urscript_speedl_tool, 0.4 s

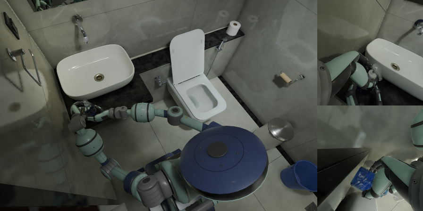R -373 1045 525, -80 13 59, -59 2 -81, 63, tips 15 9 124, 21 87 125, 4 87 126, -13 87 122. L -383 972 524, 35 64 68, 92 -9 -38, 33, tips 15 -26 124, 24 -68 125, 8 -79 125, -10 -43 55. Camera 1094, 5 87 48, 100 -6 0

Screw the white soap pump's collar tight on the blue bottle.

speedl(in_tool([0.000, 0.000, 0.000, 0.00, 0.00, 0.00]), a=5) # right
rq_move(127) # right
set_thumb([0.000, 0.000, 0.000]) # right
set_index([0.000, 0.000, 0.000]) # right
set_middle([0.000, 0.000, 0.000]) # right
set_ring([0.000, 0.000, 0.000]) # right
speedl(in_tool([-0.001, -0.008, 0.002, 0.44, -0.34, -0.15]), a=5) # left
rq_move(115) # left
set_thumb([0.000, 0.028, 0.000]) # left
set_index([0.000, -0.031, -0.002]) # left
set_middle([-0.002, -0.015, 0.000]) # left
set_ring([0.000, 0.005, 0.021]) # left
